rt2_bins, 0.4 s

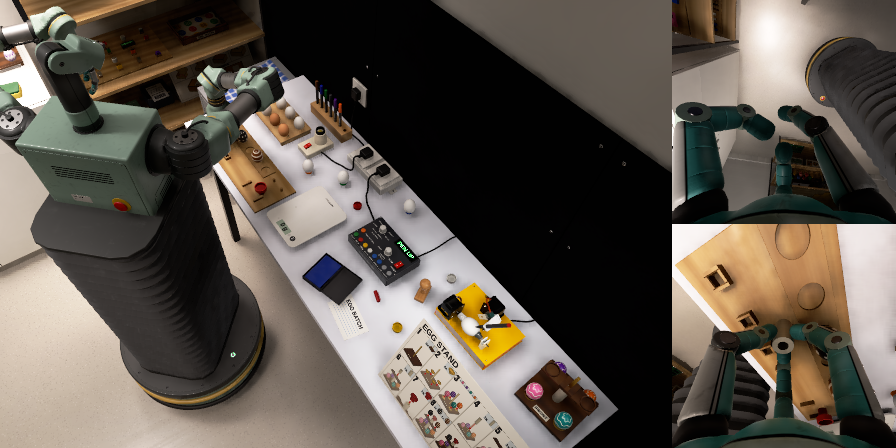R 521 -78 44, 0 -1 -100, -18 -98 1, 18, tips 0 -17 146, 14 8 146, -15 9 146. L 419 301 267, 0 0 -100, -1 -100 0, 10, tips 0 0 147, 16 -10 109, -16 -10 108. Base. Camera -732 -722 1362, 57 11 -81, 18 -98 0

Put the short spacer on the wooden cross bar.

0 121 116 156 128 128 128 249 128 128 128 128 128 128 128 128 128 128 128 128 128 128 128 237 128 128 128 128 128 128 128 128 128 128 128 128
